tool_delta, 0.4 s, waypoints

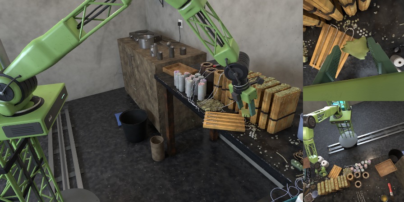R 381 548 833, 32 94 13, 40 -1 -92, 61. Base. Camera 1524, -4 49 87, 100 8 0

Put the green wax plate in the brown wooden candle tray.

R494365443500499500490 B500500500
